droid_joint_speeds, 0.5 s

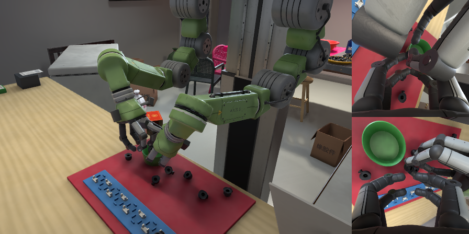R joints -10 -18 66 67 152 141 55, 459 -21 101, -2 43 -90, -2 90 43, 17, tips 18 -16 131, 18 16 131, -18 16 131, -18 -16 131. L joints -7 -32 86 46 83 -125 87, 421 3 80, -13 -61 -78, -84 -36 41, 15, tips 18 16 147, 18 -16 147, -18 -6 143, -18 6 143. Torso joints 691. Base. Camera 808 474 508, -62 -64 -45, -72 70 0

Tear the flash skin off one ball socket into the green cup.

[-0.02, -0.02, -0.04, 0.04, 0.03, -0.05, 0.05, 0.87, 0.000, 0.000, 0.000, 0.000, 0.000, 0.000, 0.000, 0.000, 0.000, 0.000, 0.000, 0.000, 0.00, -0.01, 0.01, 0.00, 0.00, 0.00, 0.00, 0.99, 0.000, 0.012, 0.006, 0.000, -0.016, 0.008, 0.000, -0.013, 0.006, 0.000, 0.013, 0.006, 0.000, 0.000, 0.000, 0.000]
